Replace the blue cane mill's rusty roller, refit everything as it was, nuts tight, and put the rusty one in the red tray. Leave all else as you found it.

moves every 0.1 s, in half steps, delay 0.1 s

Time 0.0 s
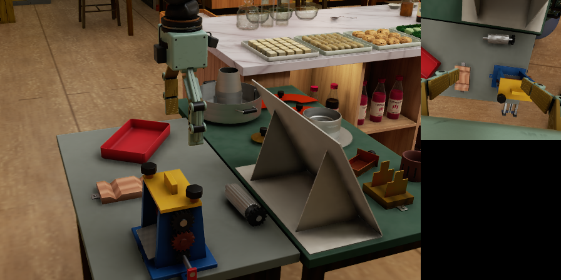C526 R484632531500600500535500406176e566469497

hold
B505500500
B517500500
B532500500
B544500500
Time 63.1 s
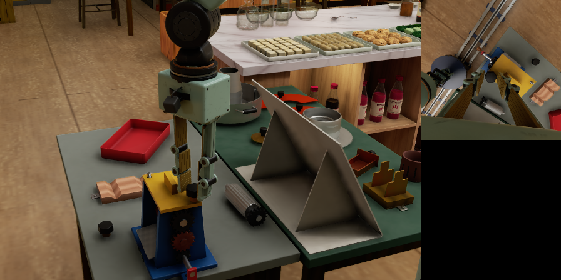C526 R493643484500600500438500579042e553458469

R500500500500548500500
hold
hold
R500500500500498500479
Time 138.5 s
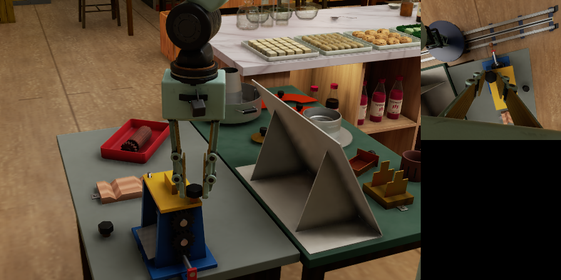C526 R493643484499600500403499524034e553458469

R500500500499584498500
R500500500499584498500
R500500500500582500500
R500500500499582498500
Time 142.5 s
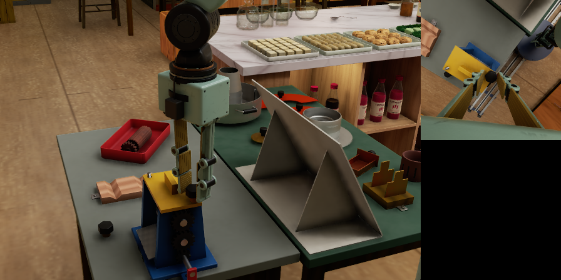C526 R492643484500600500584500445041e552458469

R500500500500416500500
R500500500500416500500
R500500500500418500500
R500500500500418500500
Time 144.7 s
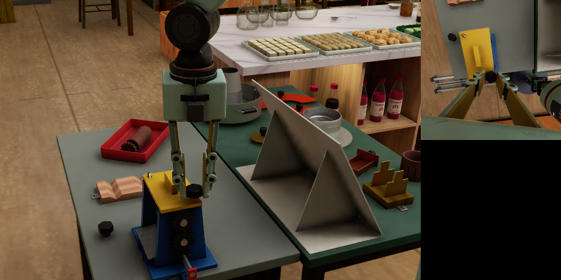C526 R493643484500600500599500487034e552458469

R500500500500582500500
R500500500500582500500
R500500500500584500500
R500500500500584500500
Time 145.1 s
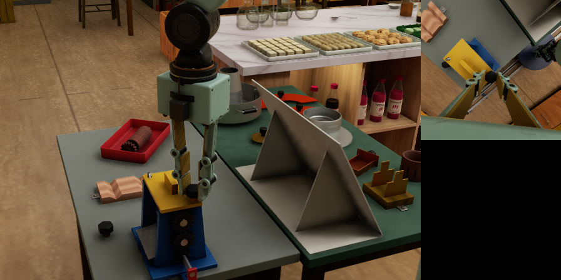C526 R493643484500600500578500438034e552458469

R500500500500582500500
R500500500500582500500
R500500500500582500500
R500500500500582500500
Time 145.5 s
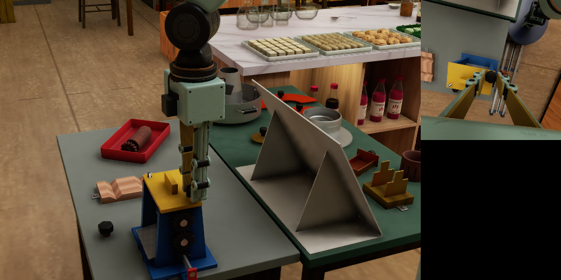C526 R493643484500600500528500404034e552458469

R498500501500584500500
R498500501500584500500
R498500501500582500500
R498500501500582500500
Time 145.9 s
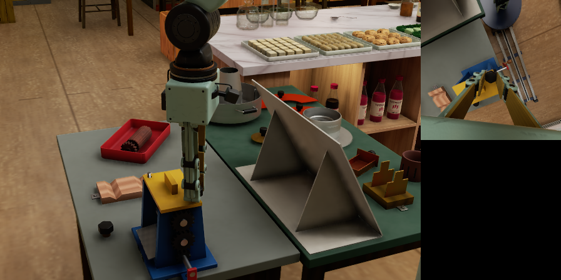C526 R493643484500600500467500406034e552458469

R498500501500582500500
R498500501500582500500
R498500501500584500500
R498500501500584500500
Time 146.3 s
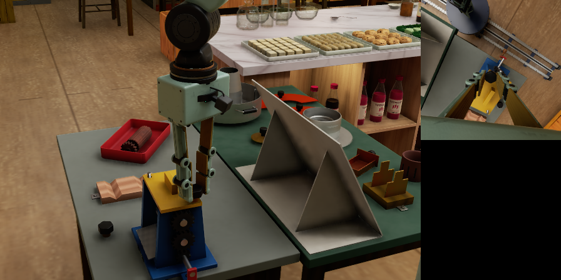C526 R493643484500600500414500450034e552458469

R498500501500582500500
R498500501500582500500
R498500501500584500500
R498500501500582500500
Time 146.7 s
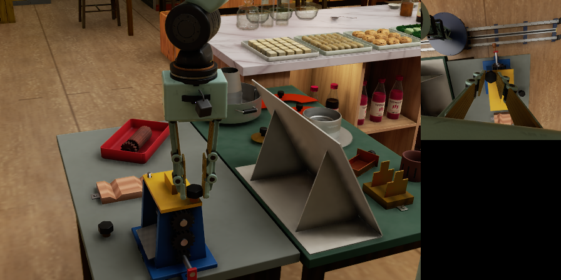C526 R493644484500600500400500501034e552458469

R498500501500582500500
R498500501500582500500
R500500500500582500500
R500500500500584500500
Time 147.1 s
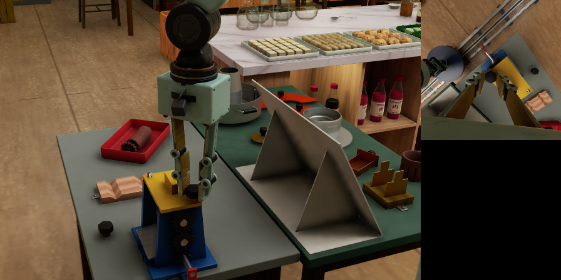C526 R492644484500600500419500559034e552458469

R500500500500584500500
R500500500500582500500
R500500500500582500500
R500500500499582498500
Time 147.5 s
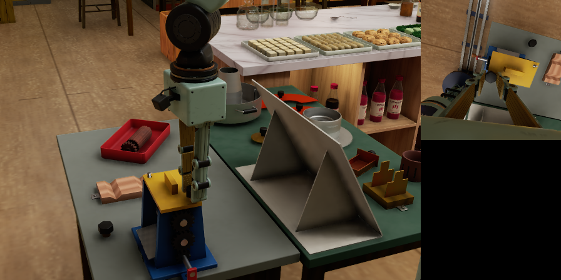C526 R492644484499600500468500595034e552458469

R500500500499572498510
R500500500500542500507
hold
hold
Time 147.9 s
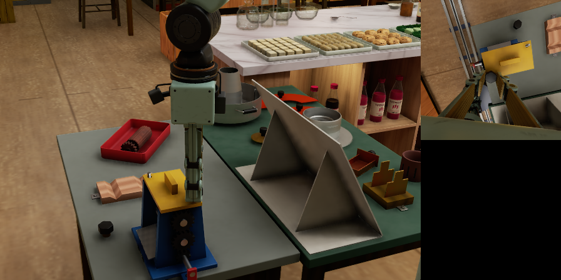C526 R492644484499600500502500600041e552458469

hold
hold
R500500500499490498500
R500500500500460500500
R500500500500432500500
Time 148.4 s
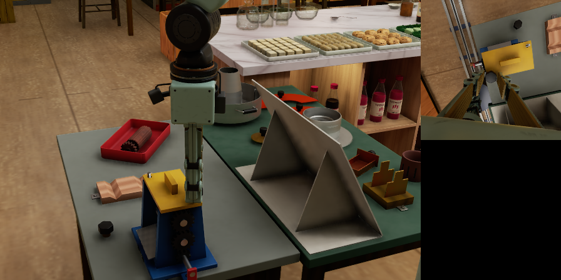C526 R492644484500600500496500600041e552458469

R500500500500420500500
R498500501500418500500
R500500500500418500500
R502500499500418500500
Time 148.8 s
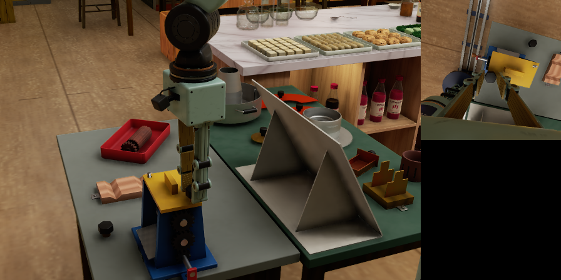C526 R492644484500600500441500581041e552458469

R500500500500418500500
R500500500500420500500
R500500500500420500500
R500500500500418500500
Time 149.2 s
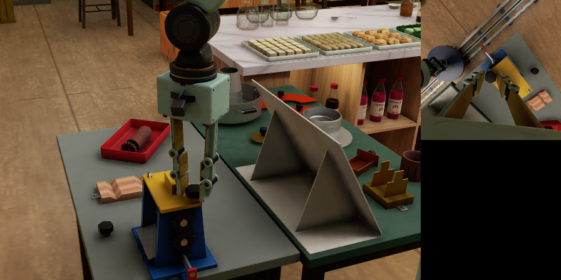C526 R492644484500600500405500532041e552458469

R500500500500418500500
R500500500500420500500
R500500500500420500500
R500500500500418500500
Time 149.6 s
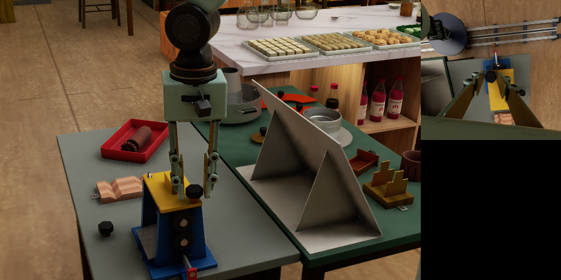C526 R492644484500600500404500472041e552458469

R500500500500418500500
R500500500500420500500
R500500500500420500500
R500500500500418500500
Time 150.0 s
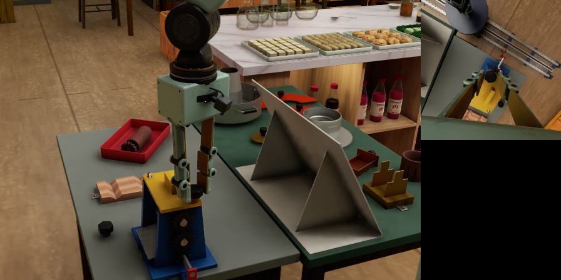C526 R492644484500600500443500418041e552458469

R500500500500418500500
R500500500500420500500
R500500500500420500500
R500500500500418500500
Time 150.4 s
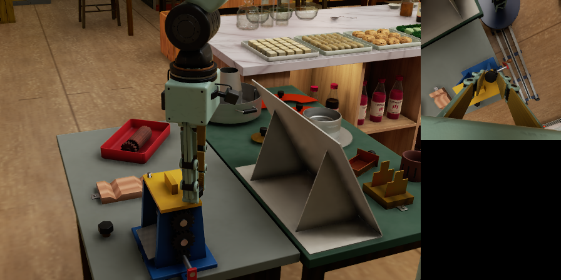C526 R492644484500600500493500400041e552458469

R500500500500418500500
R500500500500420500500
R500500500500420500500
R500500500500418500500
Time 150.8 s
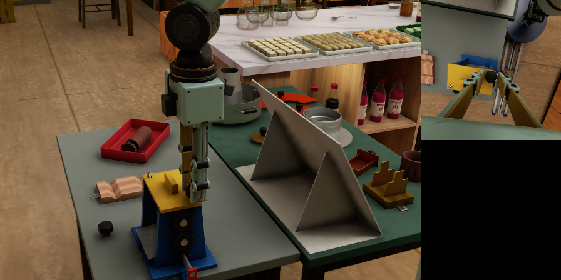C526 R492644484500600500552500414041e552458469

R500500500500420500500
R500500500500444500500
R500500500500476500500
hold
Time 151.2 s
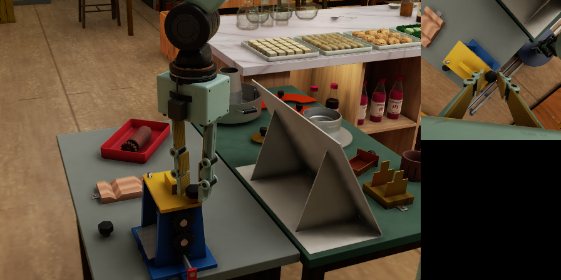C526 R492644484500600500586500448041e552458469

R500500500500500500480
hold
hold
hold
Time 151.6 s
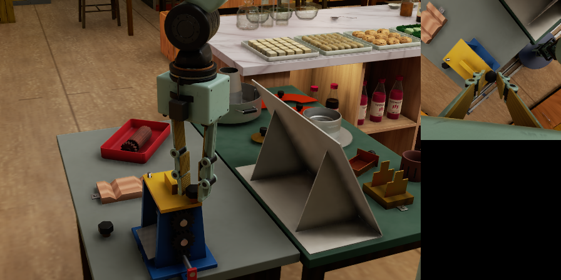C526 R492644484500600500586500449034e552458469

hold
hold
R500500500500534500500
R500500500500568500500
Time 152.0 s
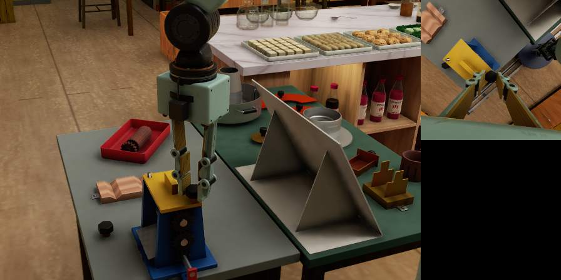C526 R492644484500600500585500447034e552458469

R500500500500584500500
R500500500500582500500
R500500500500582500500
R500500500500582500500
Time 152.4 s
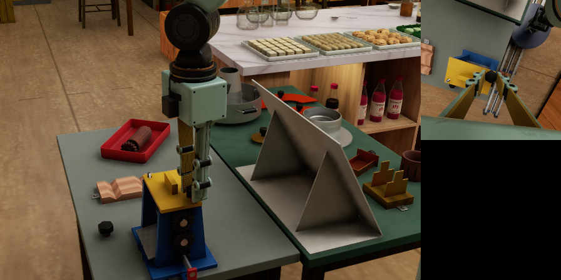C526 R492644484500600500532500405034e552458469

R500500500500582500500
R500500500500580500500
R500500500500582500500
R500500500500582500500
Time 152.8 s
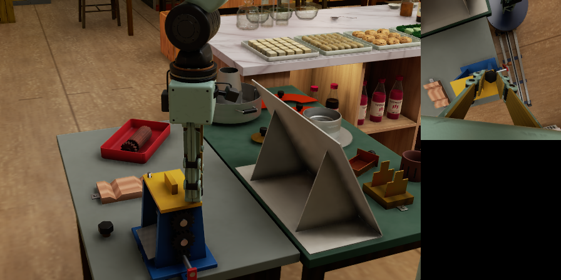C526 R492644484500600500479500402034e552458469

R500500500500582500500
R500500500500582500500
R500500500500582500500
R500500500500582500500
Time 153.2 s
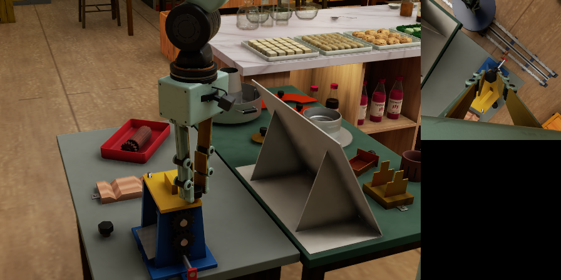C526 R492644484500600500421500438034e552458469

R500500500500582500500
R500500500500582500500
R500500500500580500500
R499500498500580500500
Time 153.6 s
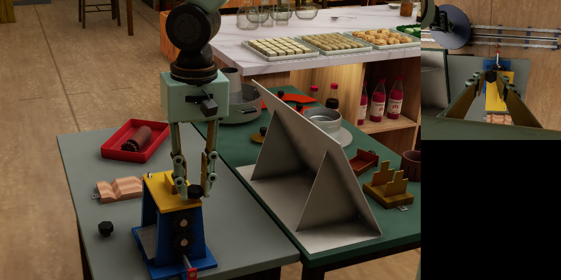C526 R493644485500600500401500487034e552458469

R499500498500582500500
R499500498500582500500
R500500500500582500500
R500500500500582500500
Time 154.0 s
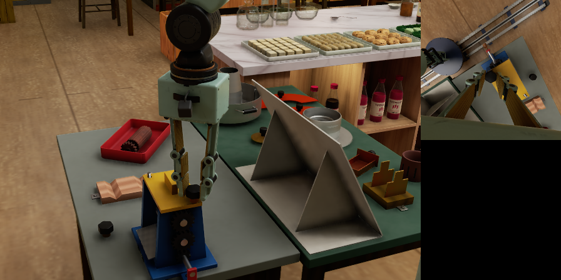C526 R493644484500600500415500552034e552458469

R499500498500582500500
R499500498500586500500
R497500500500582500500
R498500501500556500500
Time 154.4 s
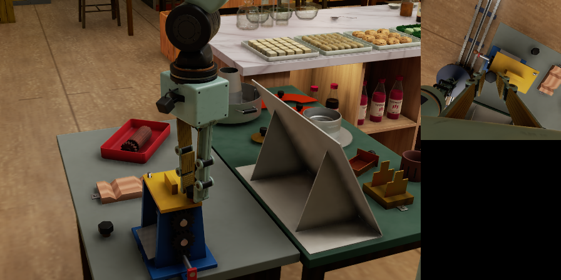C526 R493644484500600500455500589034e552458469

hold
R501502502
hold
R501502502500508500511
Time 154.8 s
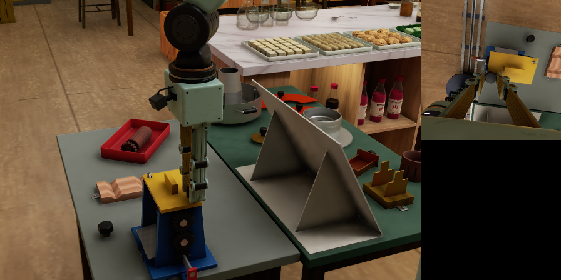C526 R492644484500600500464500593034e552458469

hold
R501502502500506500500
hold
hold
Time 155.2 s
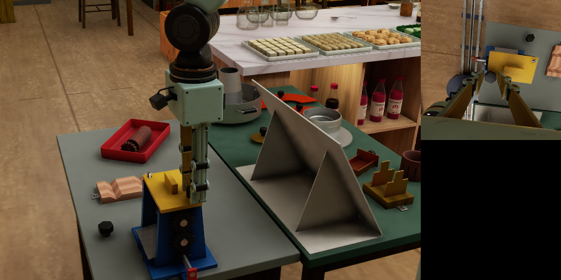C526 R492644485500600500466500594045e552459469

hold
hold
hold
R500474500
R500450500500498500500
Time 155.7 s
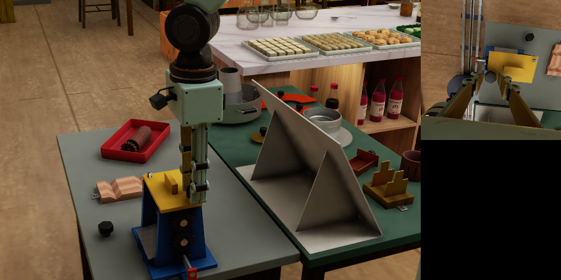C526 R492642485500600500466500594045e553458469

R500430500500484500500
R492428503500470500507
R479430508499464498500
R465438516499462498500
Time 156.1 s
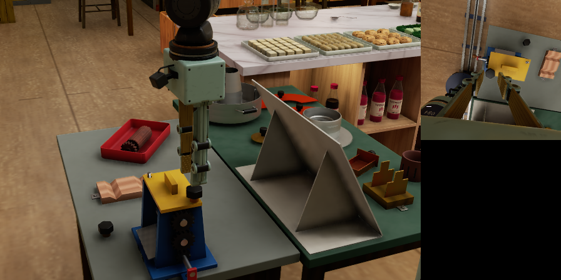C526 R491629485499600500453499588049e564452466

R446458525499462498500
R437476529500462500500
R429496533500464500500
R431506534500464500500
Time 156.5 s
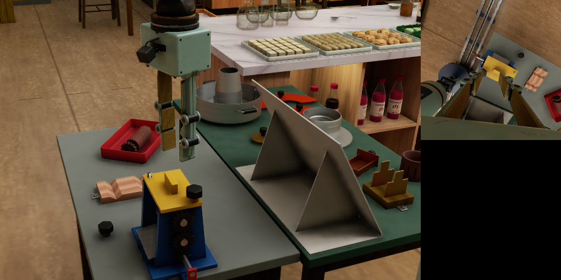C526 R480621490500600500430500572052e560454469

R431516534501462502500
R429520533501462502500
R431524531502464503500
R431526531501464504500
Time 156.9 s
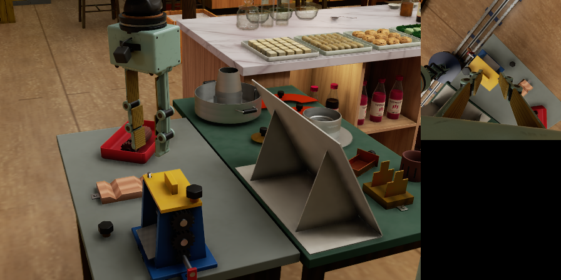C526 R463625498502600500412502547052e547462473

R437530529501462504500
R438538531501462504500
R443546527502464503500
R447552527502464503500
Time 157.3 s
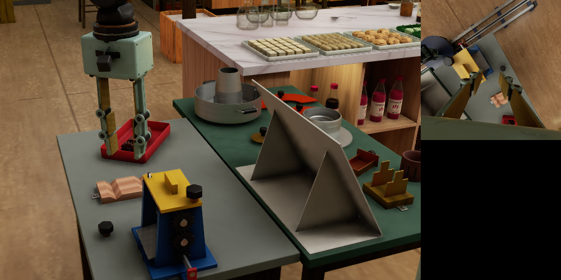C526 R450632504502600499402502521052e536472478

R456560521501464504500
R462566519501464504500
R468570514501464504500
R474572512501464504500
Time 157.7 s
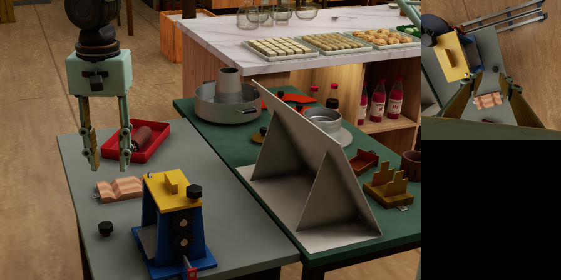C526 R442644507501600499400501497052e525482482

R482574509501464504500
R489576506502462503500
R492578503502462503500
R496576501501464502500
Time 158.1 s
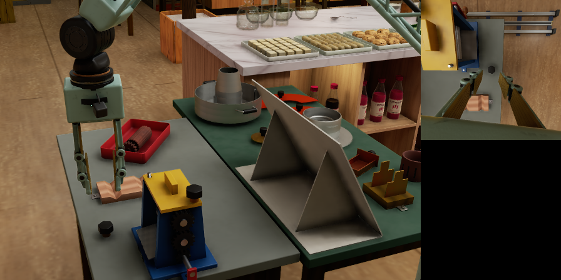C526 R438662509501600500406501466052e516492485

R498566501500470503500
R500552500500476503500
R502530499501486502500
hold
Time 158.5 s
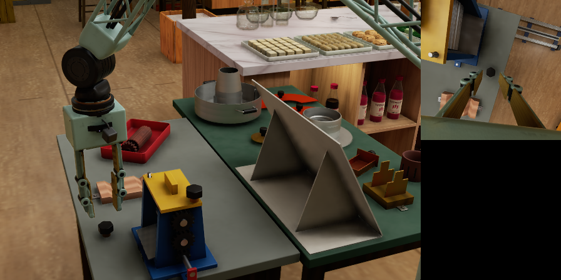C526 R438673509501600500413500451052e511499487

hold
R501498502
hold
hold
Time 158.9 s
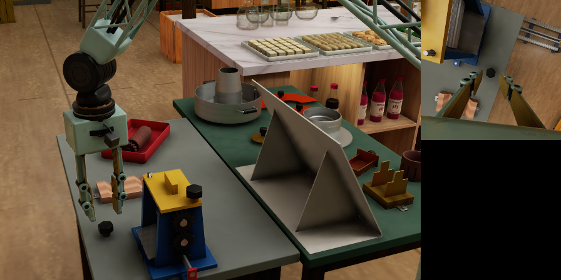C526 R438673509500600500413500450052e511499486

R498516501
R498532501
R500542500
R502538499
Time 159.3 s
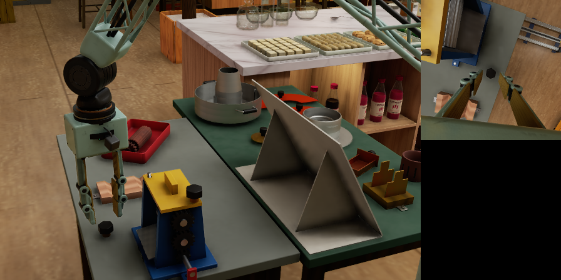C526 R438679509501600500413500450052e509502487

R500532500
R500528500
R500516500
R500506500
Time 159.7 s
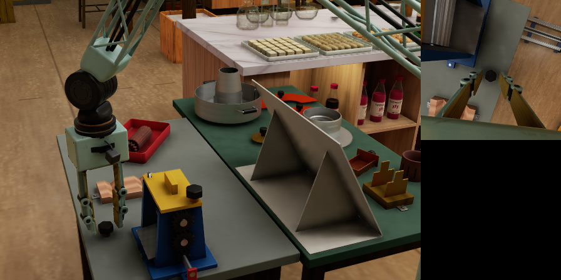C526 R438684509501600500413500450052e506506488

hold
R500500500500500500469
hold
hold
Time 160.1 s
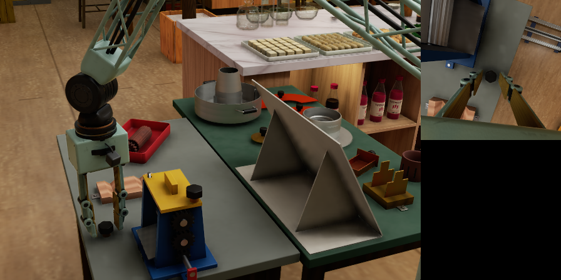C526 R438684509500600500413500450043e506506488

hold
hold
hold
hold
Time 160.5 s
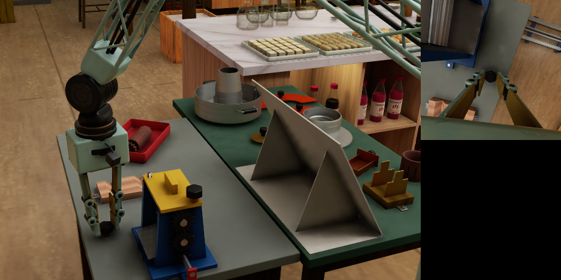C526 R438684509500600500413500450034e506506488

hold
R500482500500484500500
R500466500500470500500
R500456500500464500500
R500460500500462500500
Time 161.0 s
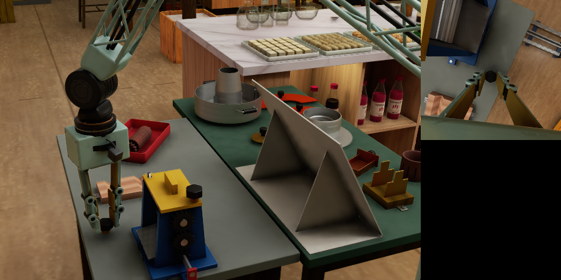C526 R438679509500600500421500438034e509502487

R500460500499462498500
R500458500499462498500
R500460500500462500500
R500458500500462500500
